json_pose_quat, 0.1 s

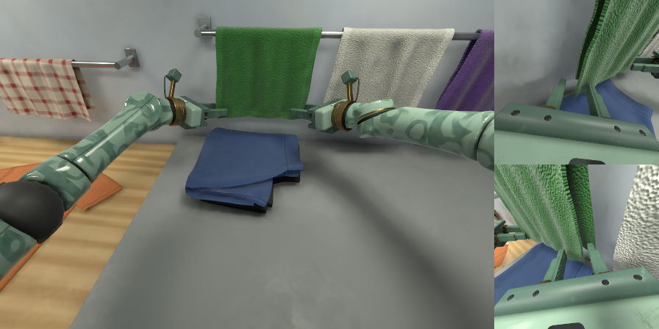R 826 -89 976, 73 64 -26, 66 -75 1, 40. L 828 147 967, 72 -64 -27, -67 -75 -1, 40. Base. Head 5 38. Camera 211 8 1255, 78 7 -62, 9 -100 0
{"right": {"position": [0.826, -0.089, 0.976], "rotation": [0.212, -0.741, -0.282, -0.571], "gripper": 0.040}, "left": {"position": [0.828, 0.147, 0.967], "rotation": [0.213, 0.743, -0.286, 0.566], "gripper": 0.040}, "base": [0.000, 0.000, 0.000], "head": [0.088, 0.662]}

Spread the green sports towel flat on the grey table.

{"right": {"position": [0.829, -0.081, 0.976], "rotation": [0.212, -0.741, -0.282, -0.572]}, "left": {"position": [0.830, 0.138, 0.966]}, "head": [0.089, 0.663]}
